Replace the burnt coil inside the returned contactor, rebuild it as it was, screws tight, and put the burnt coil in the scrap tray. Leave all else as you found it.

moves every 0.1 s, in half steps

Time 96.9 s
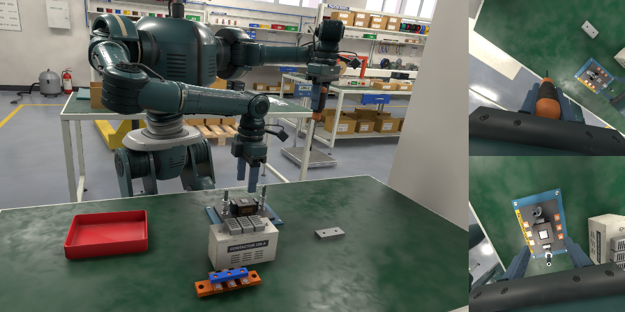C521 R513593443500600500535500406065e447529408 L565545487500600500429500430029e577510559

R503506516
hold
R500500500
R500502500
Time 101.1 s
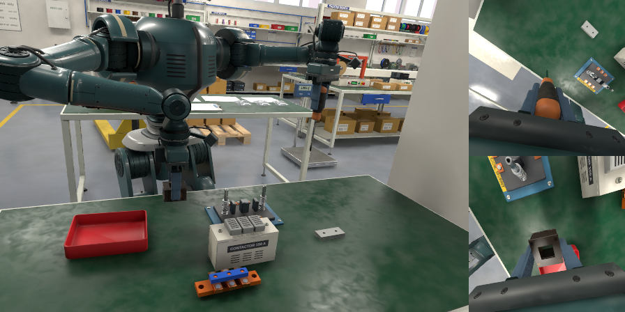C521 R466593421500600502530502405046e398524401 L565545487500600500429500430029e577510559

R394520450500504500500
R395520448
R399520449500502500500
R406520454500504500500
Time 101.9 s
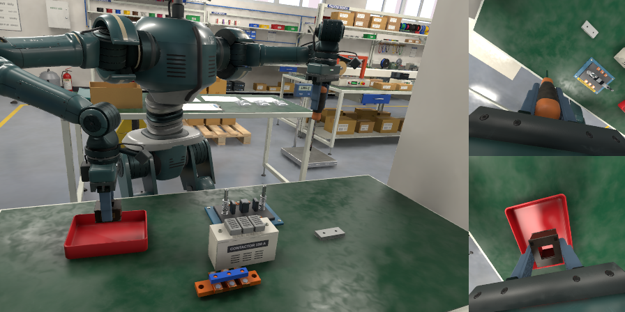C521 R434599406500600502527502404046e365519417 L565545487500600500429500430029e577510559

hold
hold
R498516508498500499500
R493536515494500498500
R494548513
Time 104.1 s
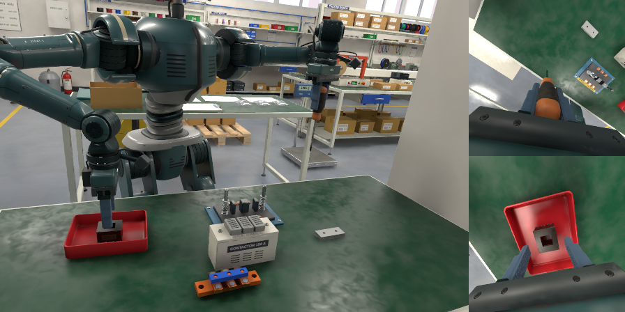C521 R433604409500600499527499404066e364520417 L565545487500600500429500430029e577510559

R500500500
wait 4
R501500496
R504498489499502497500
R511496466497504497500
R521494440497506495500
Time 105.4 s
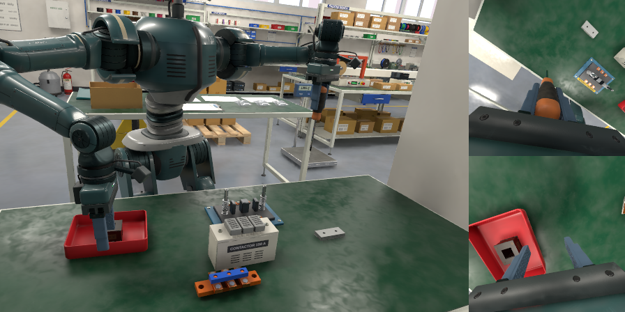C521 R441602384507600495519494402066e372521411 L565545487500600500429500430029e577510559

R537490390495510490500e551500472
R540490387495512490500
R539490389494512492500
R539490391495510490500
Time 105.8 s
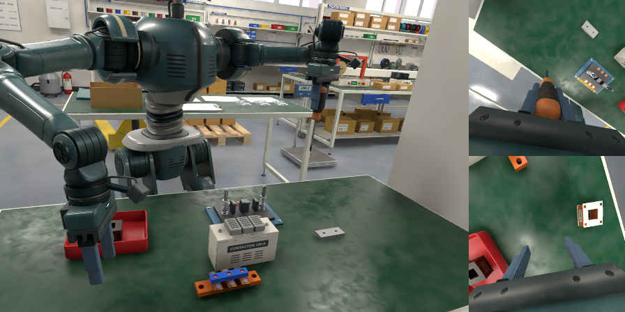C521 R449600359513599491510490401066e384523405 L565545487500600500429500430029e577510559

R536490392495510490500
R532492403496510492500
R525494426495506494500
R516496455497504497500
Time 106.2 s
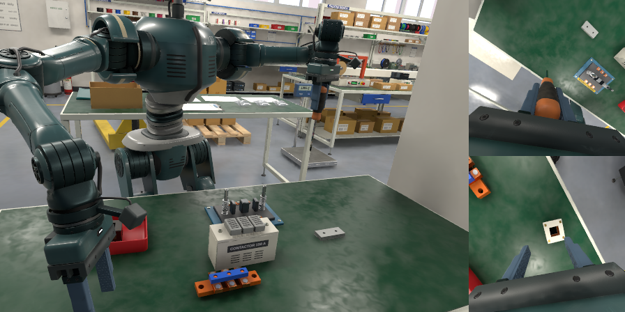C521 R456598339518598488503487401066e400526401 L565545487500600500429500430029e577510559

R507500479
hold
hold
hold
R498500499
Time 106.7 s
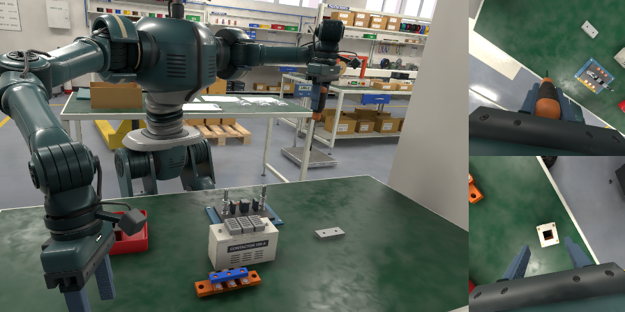C521 R457598336518597487502486401066e402526401 L565545487500600500429500430029e577510559

R498502499
R501516496501500498500
R504532493499500496500
R507542492
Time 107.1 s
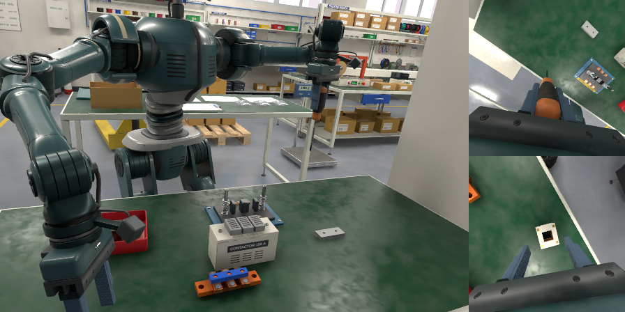C521 R457600336519597487502487401066e404528401 L565545487500600500429500430029e577510559

R509546492
R513550493
R511552493
R508538494
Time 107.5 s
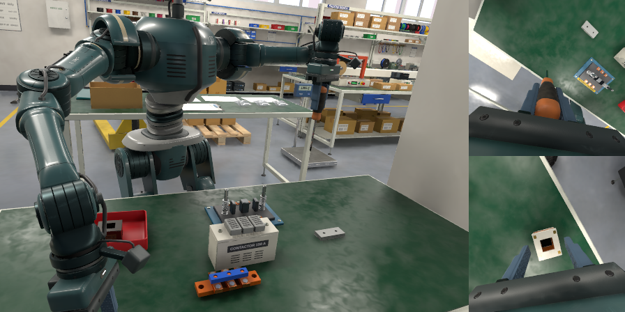C521 R459612334520597487502486401066e412534402 L565545487500600500429500430029e577510559

R506524495
R501510498
hold
hold
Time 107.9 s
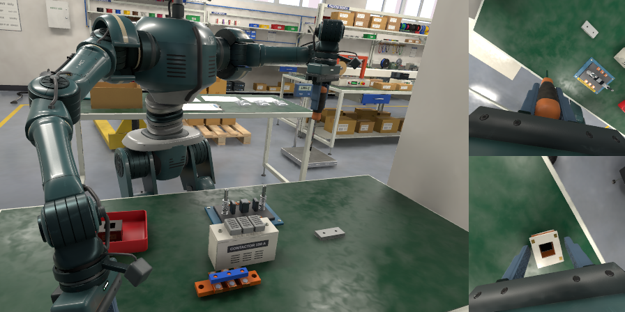C521 R460615333520597487502486401066e415536402 L565545487500600500429500430029e577510559

R500500500500500500473
hold
hold
hold
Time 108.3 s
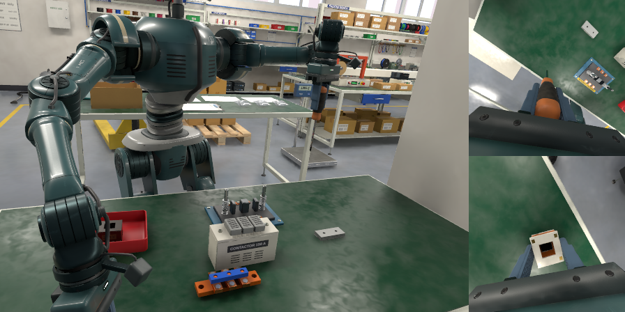C521 R460615333520597487502486401049e415536402 L565545487500600500429500430029e577510559

hold
hold
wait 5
R500472500
R501446503
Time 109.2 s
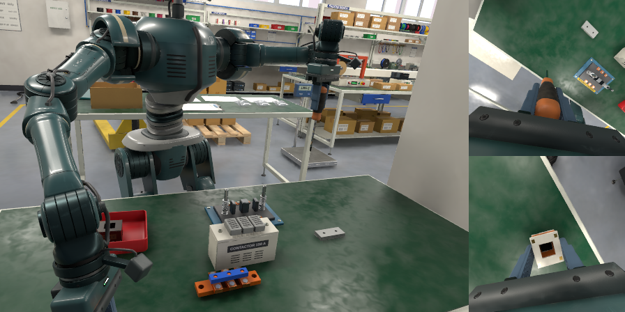C521 R460611333520597487502486401048e413535402 L565545487500600500429500430029e577510559

R507436517500498500500
R518442537
R530456566500494500500
R540468588500492500500
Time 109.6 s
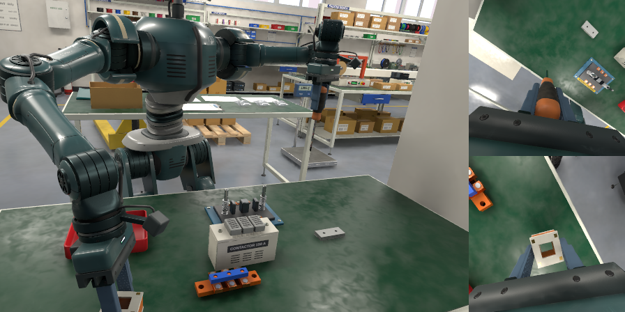C521 R465601344520597487505486401048e403528401 L565545487500600500429500430029e577510559

R546470600502492501500
R549470604502492501500e481478500
R551472606502490501500e487478500
R551470606501490498500e496484499
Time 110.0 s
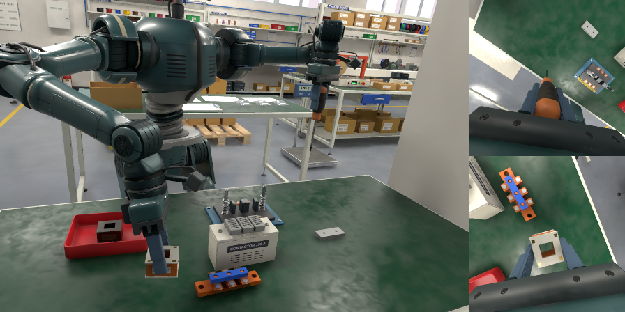C521 R476595366521597488511486402048e398523401 L565545487500600500429500430029e577510559

R549470605501490498500e503488499
R549470605502490501500
R557474620502490501500
R562476630500490500500
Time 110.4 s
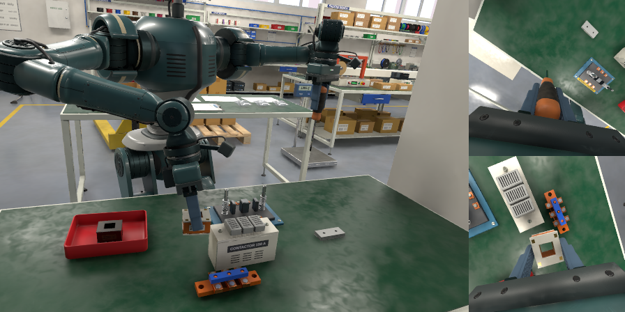C521 R488589390522597490518486403048e401521400 L565545487500600500429500430029e577510559

R559482632500488500500
R556490622502490501500e568496496
R543496595502492501500
R534498573500494500500
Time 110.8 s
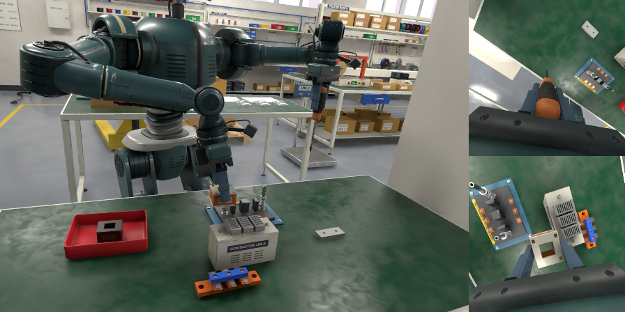C521 R499587414522597492525486404048e415521399 L565545487500600500429500430029e577510559

R536500578500494500500
R545500596500492500500
R547502603500490500500
R545508596501492498500
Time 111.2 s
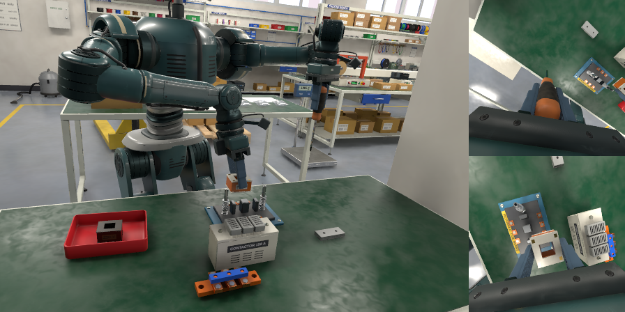C521 R509588434522597493531486406048e430523401 L565545487500600500429500430029e577510559

R534530573503494499500
R522552551
R509552524500498500500
R502540507
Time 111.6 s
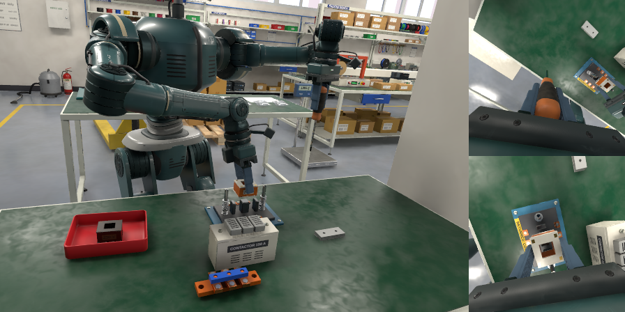C521 R514597443523597494533486407048e440529405 L565545487500600500429500430029e577510559

R500520500
hold
hold
R500506500e502498501
R500518500e502502501
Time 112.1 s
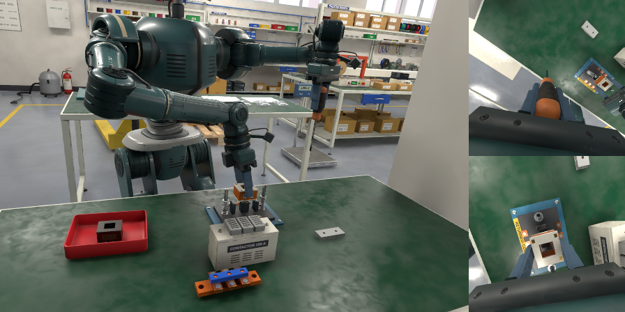C521 R514599443523597494533486407048e440531406 L565545487500600500429500430029e577510559

R500534500
R500544500
R500544500500498500500
R500534500
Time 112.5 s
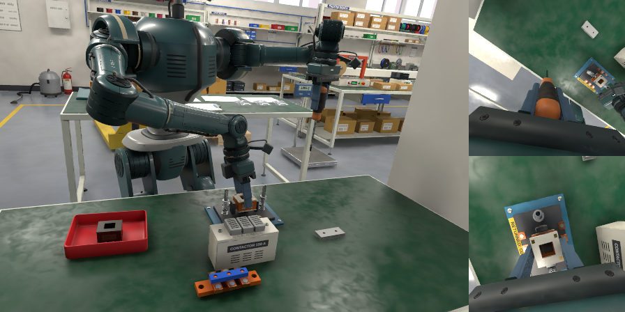C521 R514608443523597494533486407048e441535407 L565545487500600500429500430029e577510559

R498518499
R498504499
hold
hold
R500504500500500500510
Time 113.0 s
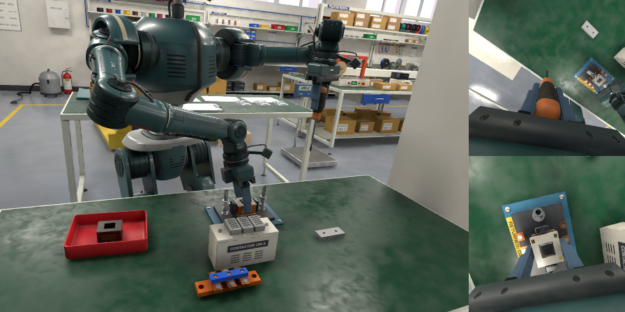C521 R514610443523597494534486407048e441536407 L565545487500600500429500430029e577510559

R500504500500500500509
hold
hold
R500484500
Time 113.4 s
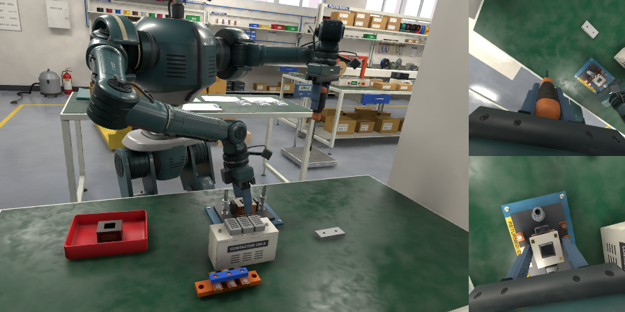C521 R514611443523597494534486407057e441536407 L565545487500600500429500430029e577510559

R500458500
R497432491
R491410474501500503500
R484414443502500507489
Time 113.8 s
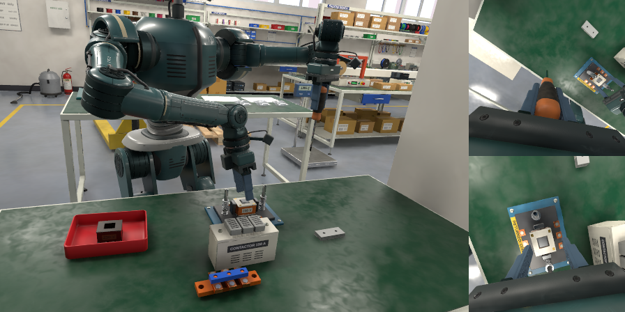C521 R513600442523597494534487407057e438529405 L565545487500600500429500430029e577510559

R476438404501500509500
R474468397503500509500
R478488418501500509500
R480500424501500509500
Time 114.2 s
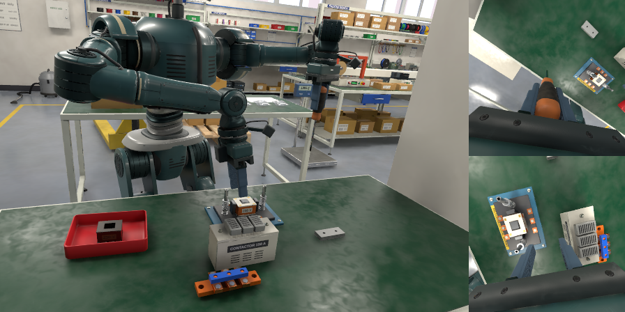C521 R507589421516599496535491407046e428523401 L565545487500600500429500430029e577510559

R475504406501500509500e473486494
R468504381501500511500e468490494
R462504362503500511500e480496496
R462512362502500513500
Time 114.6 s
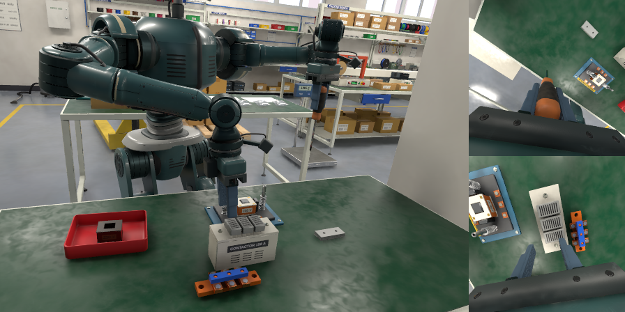C521 R500589397508600498535496406046e422521400 L565545487500600499429500430029e577510559

R469518385501500511500
R475532406501500509500
R478552418502500507500
R485550441500500506500
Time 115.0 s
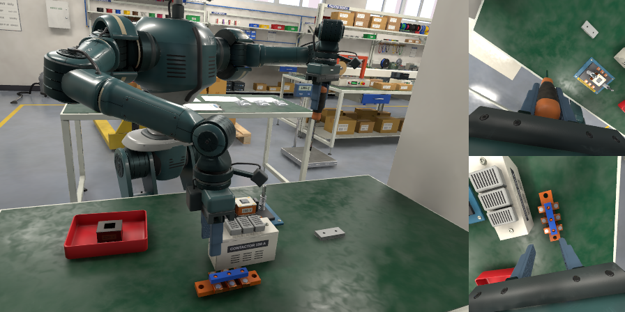C521 R493597375501600501535501406046e425524401 L565545487500600500429500430029e577510559

R494526473
R499504496
hold
hold
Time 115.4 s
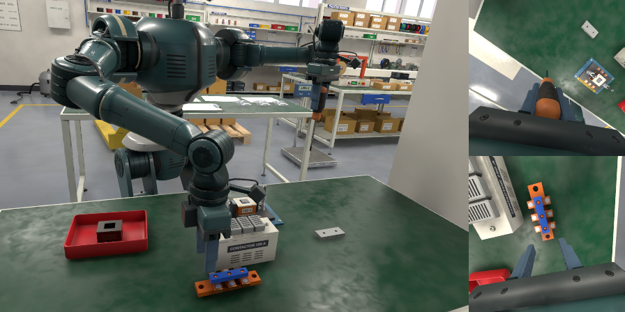C521 R492600371500600501535501406046e427526401 L565545487500600500429500430029e577510559

R502514501
R502530501
R500548500498498499500
R500558500
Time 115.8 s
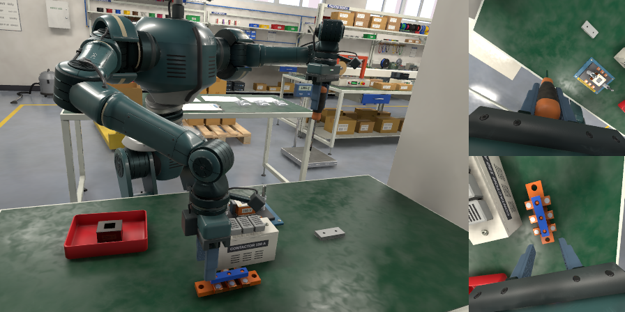C521 R493606371500600500536500407046e428529402 L565545487500600500429500430029e577510559

R500560500
R502552501
R502534501
R500520500
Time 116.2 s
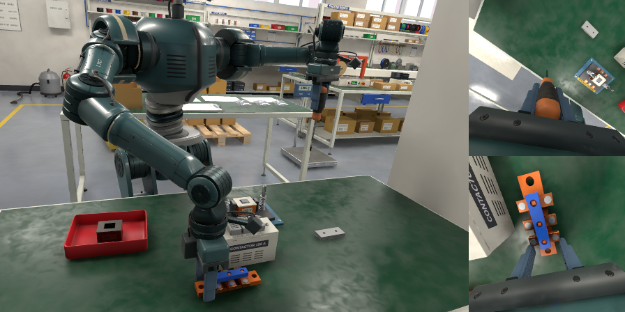C521 R493617371500600500536500407046e431534404 L565545487500600500429500430029e577510559

R500508500
hold
hold
R500500500500500500460
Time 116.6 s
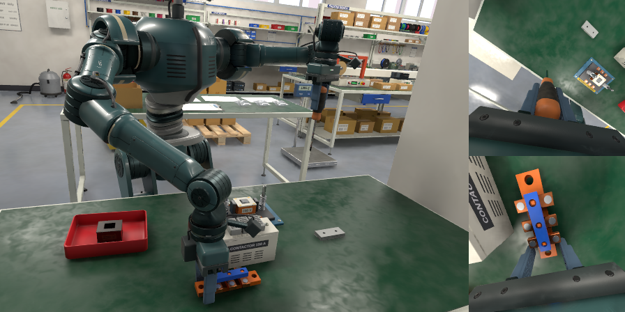C521 R493618371500600500536500407046e431535404 L565545487500600500429500430029e577510559

R500500500500500500460
R500500500500500500460
R500500500500500500464
hold
